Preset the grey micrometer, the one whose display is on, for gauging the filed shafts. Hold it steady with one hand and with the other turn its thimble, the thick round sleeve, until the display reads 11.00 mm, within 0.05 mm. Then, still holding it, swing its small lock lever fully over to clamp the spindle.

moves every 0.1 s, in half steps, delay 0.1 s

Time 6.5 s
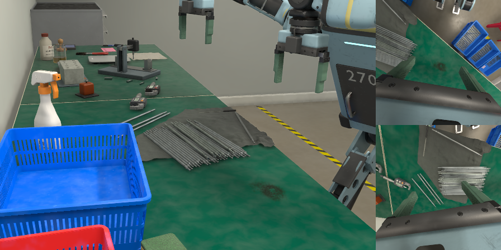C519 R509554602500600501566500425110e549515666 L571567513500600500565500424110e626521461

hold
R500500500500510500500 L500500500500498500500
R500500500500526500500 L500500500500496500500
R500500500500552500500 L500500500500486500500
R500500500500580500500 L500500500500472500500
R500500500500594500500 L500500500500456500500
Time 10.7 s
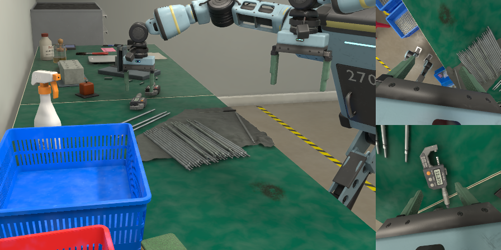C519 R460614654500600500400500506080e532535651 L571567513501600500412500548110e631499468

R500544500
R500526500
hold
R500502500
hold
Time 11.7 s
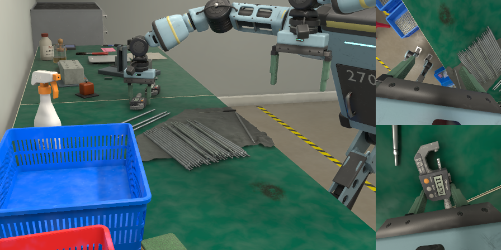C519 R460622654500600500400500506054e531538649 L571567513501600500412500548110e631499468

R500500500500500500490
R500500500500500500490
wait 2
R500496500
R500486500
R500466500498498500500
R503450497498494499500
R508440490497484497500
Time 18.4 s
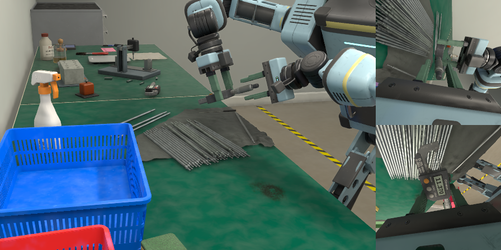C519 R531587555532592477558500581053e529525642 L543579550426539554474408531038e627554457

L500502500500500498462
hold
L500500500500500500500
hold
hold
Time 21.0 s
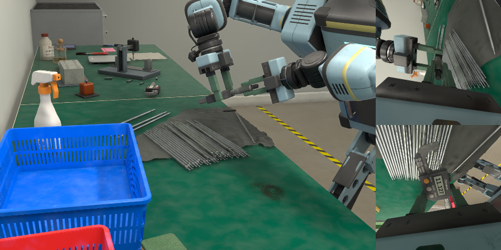C519 R531587554532592477559500581053e529525642 L543579550426539554518590459017e626547457

L500500500419544558500e500488500
L500500498419544558500e500484500
L500500498419544558500e500492500
L500502500423542555500e500498500
L500500500428538550500e500502500
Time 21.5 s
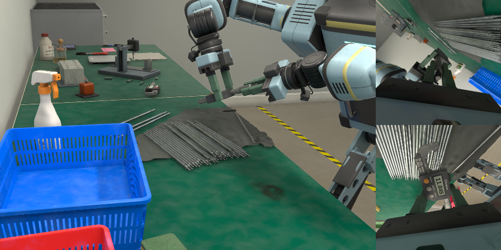C519 R531587555532592477559500581053e529525642 L543579550425539554455530416017e626546457

L500500500447528537500e500500500
L500500500470516520500
L500500500487508507500
hold
hold
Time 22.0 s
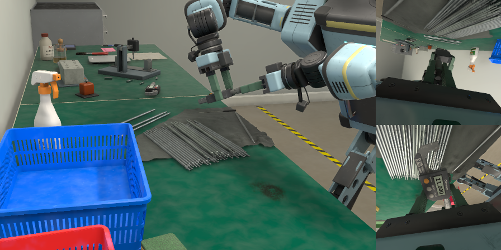C519 R531587555532592477558500581053e529525642 L543579550426539554440497420017e626545457

L500500500500500500517
hold
hold
hold
L502500500
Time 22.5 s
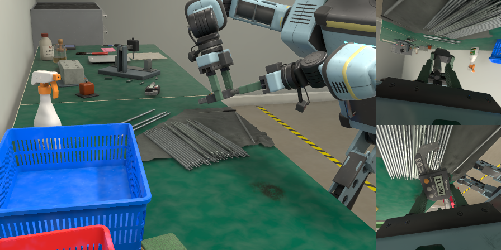C519 R531587555532592478557500582053e529525642 L543579550426539554440497420034e626545457

L505498497
L511494493
L525488484
L537482473
L542478469
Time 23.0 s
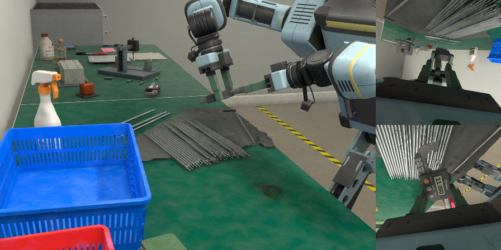C519 R531587555532592478557500582053e529525642 L548577547426539554440497420034e630543453

R500498500502504500500 L540478470
R500500500505518495500 L528484479
R500500500512536491500 L514492489501500498500
R500498500523564484500 L505496497508496492500
R500498500530588479500 L502498500521490485500
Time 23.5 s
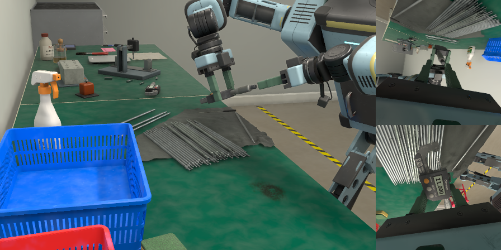C519 R531587555532592478578488562053e529524642 L555573542426540554441501419034e636540448

R500498500533596476500 L500500500537480475500
R500498500535598475500 L500502500551472463500
R500498500535600475500e501490498 L500500500558470457500
R500498502533596476500 L500500500556470460500
R500498502526576479500 L500500500545476467500
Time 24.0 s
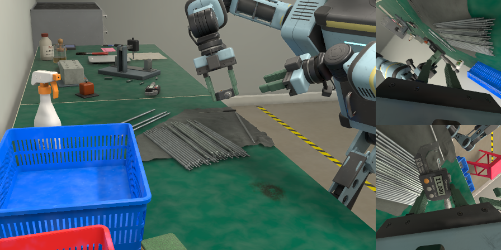C519 R531587555532592478588462470053e530520641 L555573542426540554471553421034e637555448

R503498497518550488500 L500502502533482476492
R510498491509524494500 L496504507528486481500
R516498490501508498500 L491508514526486481500e490534517
R518498488 L488514519526484481500e487538522
R518498488 L485516524526484481500
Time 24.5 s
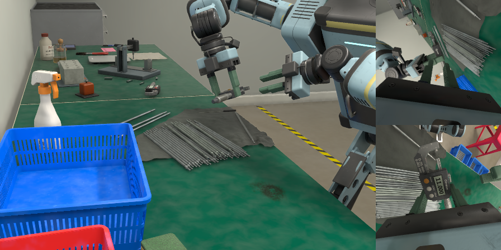C519 R534587553532592477575461447053e530518639 L553575544426540554496578437026e636565452

R514498490 L483516525526484481500
R509500494 L485518524526486481500
L485516522525486484500
L488512519523488486500
L493508512514492490500
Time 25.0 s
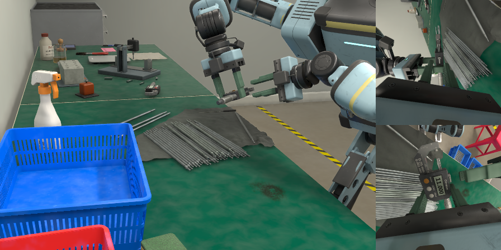C519 R536587551532592477575461447053e529517638 L549579551425539553517589458026e633577460

L497504505505496497500
hold
hold
hold
L499502502
L495504505
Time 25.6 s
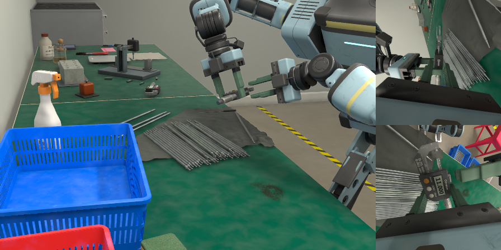C519 R536587551532592477575461447053e529518638 L548580551425539553519590461026e632578462

L488508509
L482510510
L486508510
L491504506500500500474
L497498505
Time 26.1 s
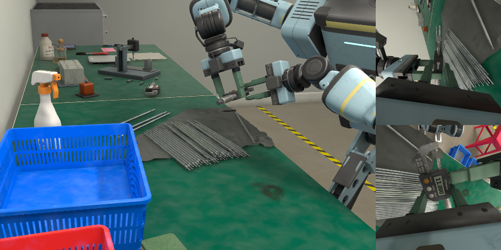C519 R536587551532592477575461447053e529518638 L545582554425539553519590461018e630579464

L499494504
L499492506
L499490506499500502500
L499490506490506509500
L499490506479512517500
